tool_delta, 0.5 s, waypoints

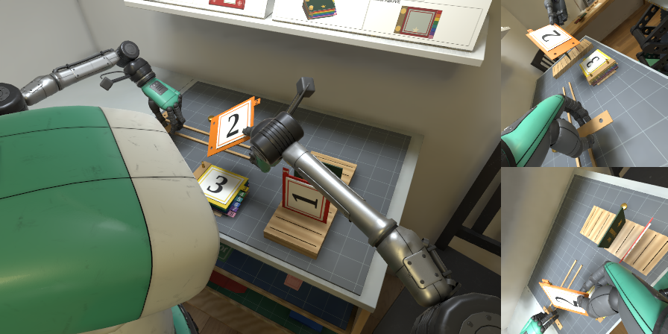R -27 451 543, -60 29 75, 58 80 15, 0, tips 15 40 124, 17 55 125, 6 45 63, -10 43 56, -22 42 51. L -269 589 761, -1 100 1, -87 -1 49, 20, tips 15 -29 124, 24 -64 125, 7 -65 125, -9 -41 57, -22 -42 52. Base. Camera 667, -4 71 70, 100 6 0

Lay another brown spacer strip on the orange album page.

R433510520503517540500t502511496i502489495m500500501r500499500l500500500 L548448491501500500485t502491498i499506498m500505498r499497498l500500499 B500500500
